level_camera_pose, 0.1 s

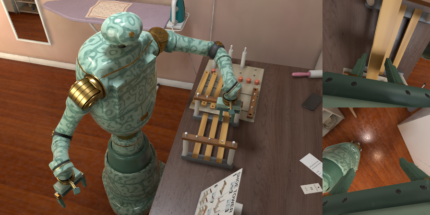R -413 1185 700, 0 100 0, -60 0 -80, 110. L 287 1123 1065, 0 100 0, -96 0 27, 44. Base. Camera 1305, -2 70 72, 100 3 0
R397796425500600500440500420110 L572781516500600500404500527044 B500500500

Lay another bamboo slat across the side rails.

L572778516
